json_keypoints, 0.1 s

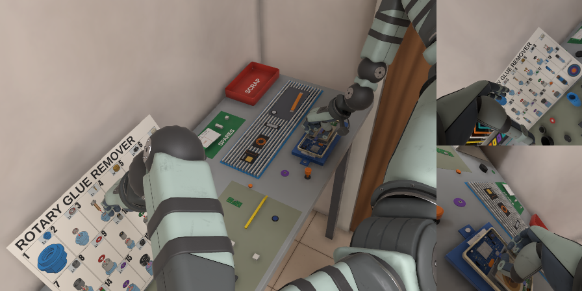R 377 -292 39, 1 1 -100, 100 -2 1, 3, tips 15 28 90, 15 51 92, 5 36 62, -8 34 56. L 468 293 325, 0 0 -100, -100 0 0, 81, tips 13 10 103, 18 -89 104, 3 -89 105, -11 -90 102. Base. Camera 90 513 879, 45 -54 -71, -83 -54 -11
{"right": {"points": [375.5, -292.5, 159.0, 365.5, -291.6, 38.9, 388.9, -292.0, 39.2], "thumb": [14.6, 27.7, 90.5], "index": [15.1, 51.1, 91.6], "middle": [5.1, 36.4, 62.4], "ring": [-8.3, 33.6, 55.8]}, "left": {"points": [468.1, 292.4, 444.6, 417.5, 292.6, 324.7, 518.1, 292.6, 324.4], "thumb": [12.6, 10.3, 103.3], "index": [17.7, -89.0, 104.3], "middle": [3.4, -89.5, 105.3], "ring": [-10.6, -90.1, 102.1]}, "base": [0.0, 0.0, 0.000]}

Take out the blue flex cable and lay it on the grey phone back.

{"right": {"points": [375.4, -292.4, 156.8, 365.6, -291.5, 36.7, 388.7, -291.9, 37.0], "thumb": [14.2, 27.9, 90.9], "index": [14.8, 51.0, 91.9], "middle": [5.0, 36.4, 62.4], "ring": [-8.3, 33.6, 55.9]}, "left": {"points": [468.1, 292.4, 444.6, 417.4, 292.6, 324.7, 518.0, 292.7, 324.4]}, "base": [0.0, 0.1, 0.000]}
